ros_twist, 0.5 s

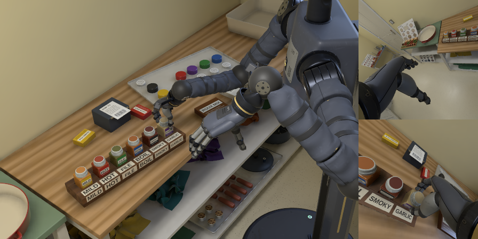R 563 -141 95, -1 -1 -100, 68 -73 0, 52, tips 15 12 125, 24 79 126, 7 79 126, -10 43 56, -22 42 51. L 374 440 463, 0 0 -100, -100 0 0, 96, tips 15 12 123, 21 -106 124, 4 -106 125, -13 -107 122, -28 -104 102. Base. Camera 409 1328 1238, 5 -79 -61, -100 -1 -6

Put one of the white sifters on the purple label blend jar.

right_twist: {linear: {x: -0.037, y: -0.077, z: 0.073}, angular: {x: -0.01, y: 0.01, z: -0.15}}
right_gripper: {position: 0.062}
right_thumb: {thumb_x: 0.001, thumb_y: -0.001, thumb_z: 0.000}
right_index: {index_x: -0.002, index_y: 0.004, index_z: 0.000}
right_middle: {middle_x: 0.000, middle_y: 0.002, middle_z: 0.000}
right_ring: {ring_x: 0.000, ring_y: -0.003, ring_z: 0.009}
right_little: {little_x: 0.002, little_y: -0.004, little_z: 0.014}
left_twist: {linear: {x: 0.000, y: 0.000, z: 0.000}, angular: {x: 0.00, y: 0.00, z: 0.00}}
left_gripper: {position: 0.096}
left_thumb: {thumb_x: 0.000, thumb_y: 0.000, thumb_z: 0.000}
left_index: {index_x: 0.000, index_y: 0.000, index_z: 0.000}
left_middle: {middle_x: 0.000, middle_y: 0.000, middle_z: 0.000}
left_ring: {ring_x: 0.000, ring_y: 0.000, ring_z: 0.000}
left_little: {little_x: 0.000, little_y: 0.000, little_z: 0.000}
cmd_vel: {linear: {x: 0.000, y: 0.000}, angular: {z: 0.000}}
